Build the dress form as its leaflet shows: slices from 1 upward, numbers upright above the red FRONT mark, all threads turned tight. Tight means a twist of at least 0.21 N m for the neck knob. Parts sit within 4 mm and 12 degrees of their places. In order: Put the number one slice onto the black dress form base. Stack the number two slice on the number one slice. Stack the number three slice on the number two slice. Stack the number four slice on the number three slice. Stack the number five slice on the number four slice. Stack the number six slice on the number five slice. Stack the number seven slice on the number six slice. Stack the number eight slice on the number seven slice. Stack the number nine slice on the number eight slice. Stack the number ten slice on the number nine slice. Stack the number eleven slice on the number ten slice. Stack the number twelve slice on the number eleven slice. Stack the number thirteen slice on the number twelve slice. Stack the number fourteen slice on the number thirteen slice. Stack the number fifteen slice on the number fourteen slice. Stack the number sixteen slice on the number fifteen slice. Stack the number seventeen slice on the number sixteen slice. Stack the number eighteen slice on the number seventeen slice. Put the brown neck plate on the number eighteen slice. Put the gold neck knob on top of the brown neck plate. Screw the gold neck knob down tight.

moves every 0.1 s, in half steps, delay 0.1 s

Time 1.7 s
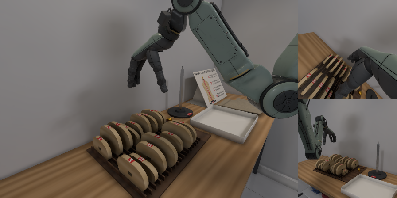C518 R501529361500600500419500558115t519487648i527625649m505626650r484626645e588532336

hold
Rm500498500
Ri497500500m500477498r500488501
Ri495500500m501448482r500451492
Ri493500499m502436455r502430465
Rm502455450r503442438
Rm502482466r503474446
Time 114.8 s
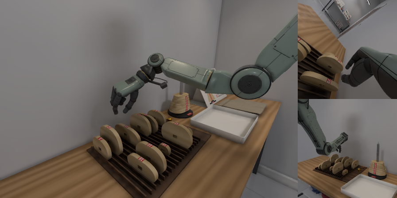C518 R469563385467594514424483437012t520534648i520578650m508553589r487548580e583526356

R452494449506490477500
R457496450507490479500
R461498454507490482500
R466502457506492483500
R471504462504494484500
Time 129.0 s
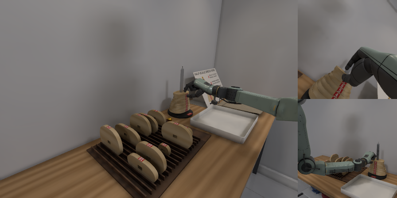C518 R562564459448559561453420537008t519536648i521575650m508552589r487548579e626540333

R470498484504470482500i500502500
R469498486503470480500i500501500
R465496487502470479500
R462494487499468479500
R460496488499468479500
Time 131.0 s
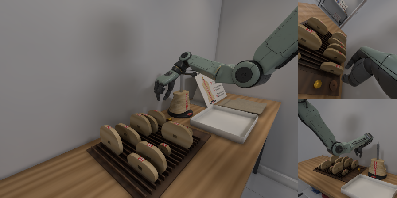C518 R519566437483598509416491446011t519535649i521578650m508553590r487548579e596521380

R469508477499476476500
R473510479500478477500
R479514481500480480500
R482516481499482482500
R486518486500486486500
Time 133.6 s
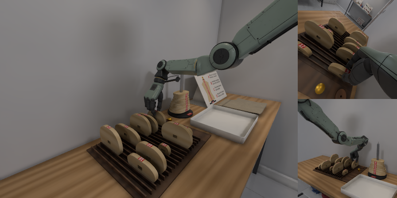C518 R512584430507599508433511426005t519539649i521573650m508553590r487548579e578507387

Rt500499500i500497500
Rt501507498i501493498m500500499r500500499
Rt501515495i502486495m500499496r500500496
Rt502521493i503481493
R500496500i503482493m500500496r500500496
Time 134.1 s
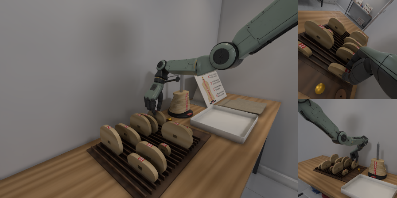C518 R512584429507599508433511426001t520541648i521571650m508552587r487548576e578507387

R500488500t502520493i503481493m500500496r500500497
R500476500m500500496r500500497
R500462500m500500496r500501497
R501452501500502503500
R504450504499504507500m500500496r500501497
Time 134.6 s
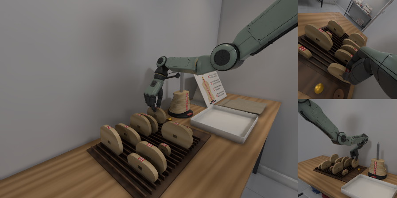C518 R511577430507599508433510426001t519542648i521571650m508552581r487549572e579508386

R507452510500506511500
R511454514498508516500m500500497r500501497
R514454517497512520500m500501498
R517454520498514524500
R521456521500516525500t503519494m500501498r500501499
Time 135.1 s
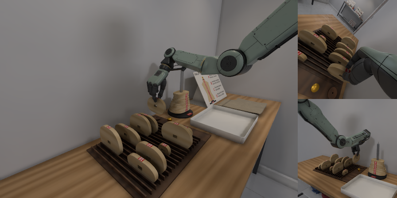C518 R513564433492599507427499432001t519542648i521571650m508553577r487551568e586514384

R522456523500516528500
R525454523498518530500
R528456523498518533500
R531458523498518533500
R532458524498520533500
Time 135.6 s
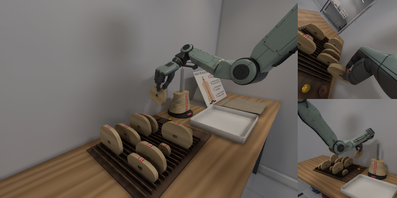C518 R519551439466594510420477445002t519542648i521571650m508554575r487551567e598521381

R532458524500520534500
R535460524501520533500
R535462524501520533500
R535464524500520534500
R538466524500520534500
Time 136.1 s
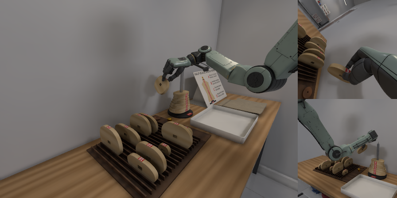C518 R527539446442579519422452460002t519542648i521571650m508554575r487551567e610528375

R539466523501520533500
R539468523500520531500
R539470523500522531500
R538472521501522533500
R538474521498522533500
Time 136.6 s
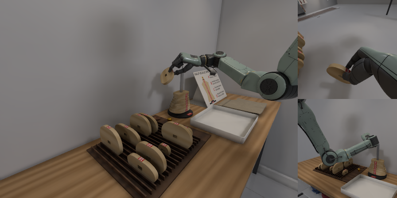C518 R538528453426559532433430475002t519542648i521571650m508554575r487551567e618533367

R538476521498522533500
R538476521500522531500
R538480519500522531500
R537482517498522530500
R537484517497522531500
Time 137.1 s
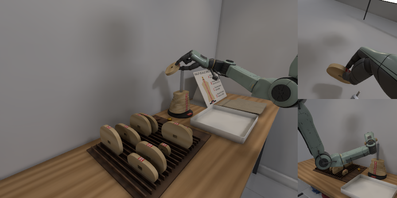C518 R548521460420536547453412488001t519542648i521571650m508554575r487551567e622536357

R535484516497522531500
R532490516496522527500
R530492516496520524500t504519494
R527496513496518524500
R525500511496518521500
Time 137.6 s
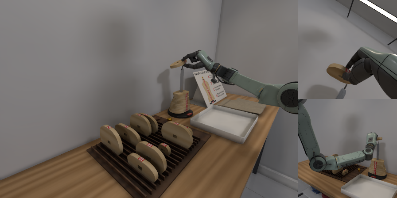C518 R558517465423518562476403499002t519542648i521571650m508554575r487551567e624538350

R523504509494516517500
R518508507494514514500
R514508506496512513500
R510508504496508510500
R506508503
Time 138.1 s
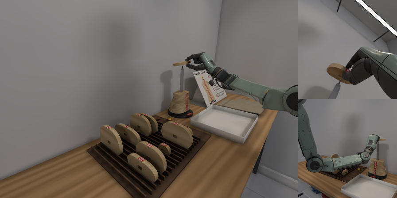C518 R564518468430511571492401507002t520542648i521571650m508554575r487551567e624539344

R503504500499502501500
hold
hold
hold
hold
R500504500504502507500
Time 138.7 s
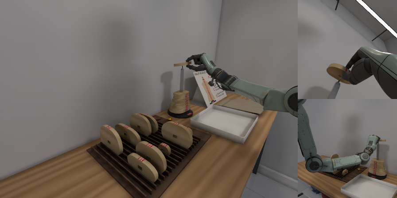C518 R564519468431511571492401508002t520542648i521571650m508554575r487551567e624539344

R499508499508504514500
R499508499508506517500
R497510500507504516500
R499518501506502509500
R500524500503502503500
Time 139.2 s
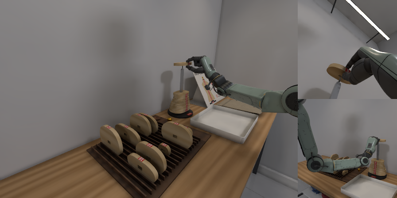C518 R564521468433498574505400502002t520542648i521571650m508554575r487551567e623539346

R500526500
R499528499
R500528500
R500524500
R500514500
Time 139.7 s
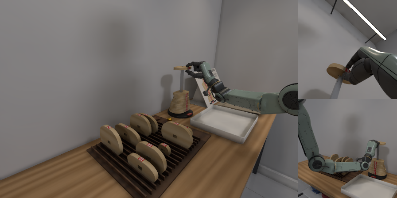C518 R564528468433497574505400501002t520542648i521571650m508554575r487551567e623539348

hold
hold
hold
R500502500t502510497i502490497
R500506500t500499500i500499500
R500506500i500501500
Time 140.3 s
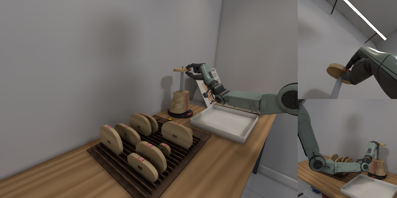C518 R564530468433497574505400501002t520541648i521571650m508554575r487551567e622538348

R500504500499500499500
R497504500494498494500t501500500i500501500
R499510501490500490500t500499500
R500520503486500489500t500495500i499505500m500500501r500500501
R499530501486500489500t500494500m500500502r500498506
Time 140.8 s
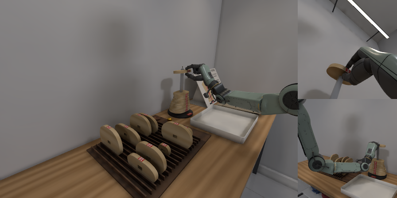C518 R564533468433505574500400506006t520539649i521573651m508554575r487551567e623539346

R497544503487500487500m500499508r500497508
R497558503487500487500t500499500m500499505r500497508
R497570503486500489500m500499509r500499506
R497572503486500489500r500500504
R499558501m500500506
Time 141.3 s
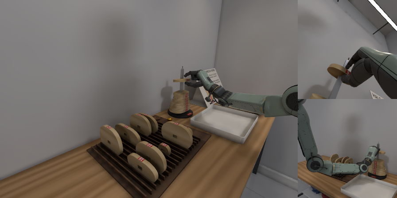C518 R563547469434520572490402518013t519533649i520578650m508552583r487548577e624539345

R500540500497500497500t500501500
R500530500m499501502r500500501
R500524500
R504516496
R507508490
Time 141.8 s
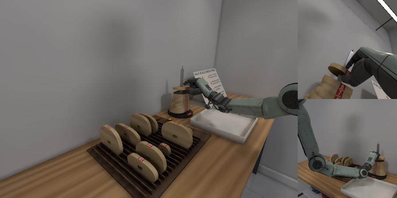C518 R563559469435525572487403521013t519534649i520578650m508553589r487548580e623538348

R510504487
R511504489
R510508490
R510510490
R510514490
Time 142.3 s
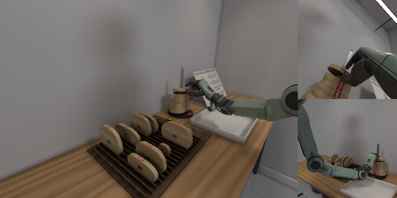C518 R565560466435525572487403522012t520535649i520578650m508553589r487548580e624539345

R510514487
R514506483
R517498480
R513496487
hold
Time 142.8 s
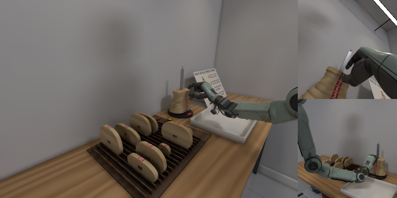C518 R570562461435525572487403522012t519535649i520578650m508553589r487548580e625540341

hold
hold
hold
R485498484503494497500
R471496467504486493500
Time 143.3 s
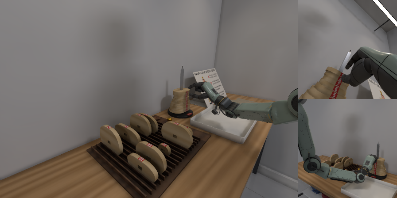C518 R570562461435525572487403522012t519535649i520578650m508553589r487548580e625540341

R455494454504480490500
R445492447504476487500
R438490437507470484500
R434488430506468483500
R431486427506466483500
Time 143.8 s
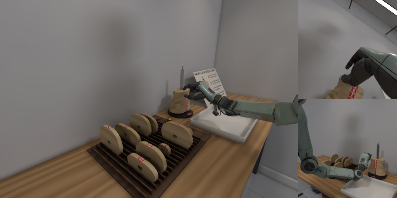C518 R556561448425529559473405513012t519535649i520578650m508553589r487548580e625540336

R430486423504466482500
R431484422504466482500
R434482422504466482500
R440484422504466479500
R443486422503468477500
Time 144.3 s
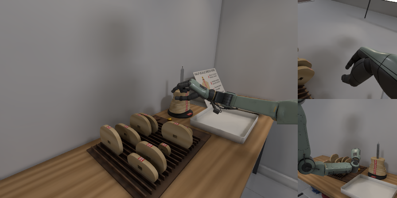C518 R537557426417541536455411497012t519535649i520578650m508553589r487548580e626540331

R445486422503468477500
R448486422503468477500
R452488423503470477500
R455490426503470477500
R459494430504472476500
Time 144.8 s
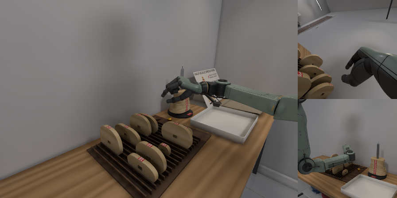C518 R523555404421559515439423479012t519535649i520578650m508553589r487548580e626540330

R462496430503472475500
R464498432503474475500
R467500435504476473500
R469502438506476472500
R471504439504476473500
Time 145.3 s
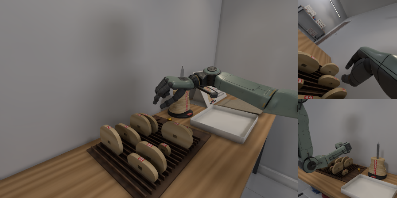C518 R512555382438578499429443458012t519535649i520578650m508553589r487548580e621540335

R474506442504478473500
R476510445506480472500
R476510448506482472500
R479510450504482473500
R482514453506484475500
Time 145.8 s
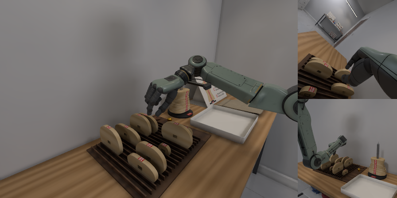C518 R507558368459591495426463443012t519535649i520578650m508553589r487548580e614539340

R485516456506486475500
R488516459504486476500
R488518462506488477500
R489520466506490477500
R490520470506490480500
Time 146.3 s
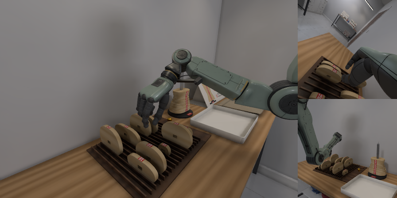C518 R504563356483598496428485432012t519535649i520578650m508553589r487548580e603537342

R493522473504490484500
R495524477503494486500
R497526483503496489500
R497528489503496492500
R499528496
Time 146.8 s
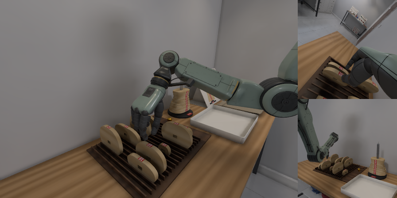C518 R503570350498600500432499426012t519535649i520578650m508553589r487548580e596535342

R499526499
R501518499
R500508500
R500504500
hold
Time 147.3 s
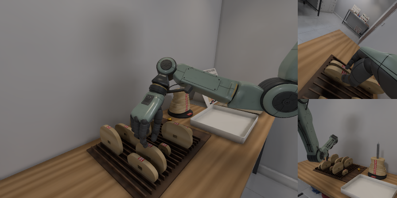C518 R503575349500600500433500426012t519535649i520578650m508553589r487548580e596535342

hold
hold
R500508500
R500516500
R501522501
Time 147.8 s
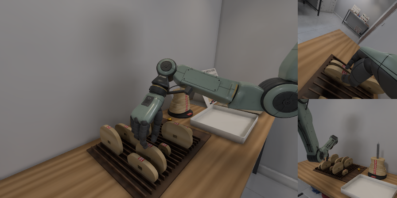C518 R503577349500600500433500426012t519535649i520578650m508553589r487548580e597535342

R501524501
R500520500
R500514500
hold
hold
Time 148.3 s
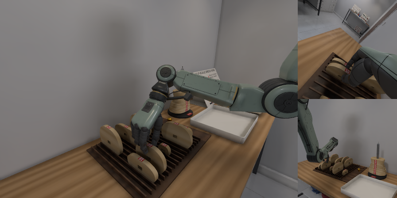C518 R503582349500600500433500426012t519535649i520578650m508553589r487548580e597535342

hold
Rt500503500i501495500
Rt500505500i501493500
Ri501493500
Rt500505500i501493500
Rt500500499i500498500
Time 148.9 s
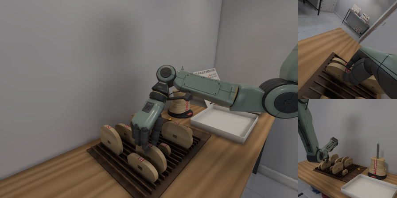C518 R503582349500600500433500426005t520539649i521572651m507553589r487548580e598535341

Rt501507498i501491497m500500499r500500499
Rt501515495i502485494m501500496r500500496
Rt502521493i503480492
R500496500m500500496r500500496
R501488499m500500496r500500497
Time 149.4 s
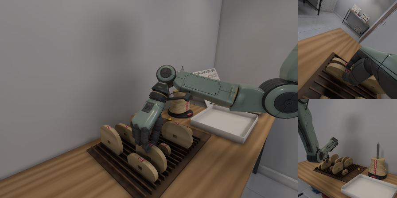C518 R503582349500600500433500426002t520540648i522569650m508553586r487548576e598535341

R500474500m500500496r500500497
R500460500m500500496r500501497
R500452503499500501500
R499452504499502504500m500500496r500501497
R499454510499504510500
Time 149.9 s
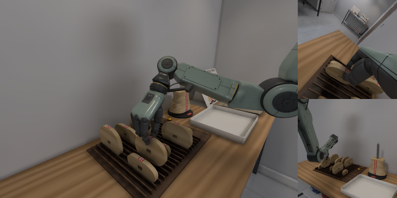C518 R503573349499600500433499426002t519540648i522569650m508553580r487549572e597535342

R500456514498504513500m500500497r500501497
R503456517497506517500
R503458520496508518500
R501460524496510521500t503520494m500501499r500502499
R503460528496510524500
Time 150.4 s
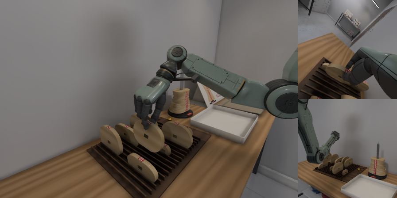C518 R502560354484599498429487431002t519540648i522569650m508553577r487550568e601536342

R507460533497510525500
R510458535497512528500
R512460538497512528500
R514460543497514528500
R517460545496514530500
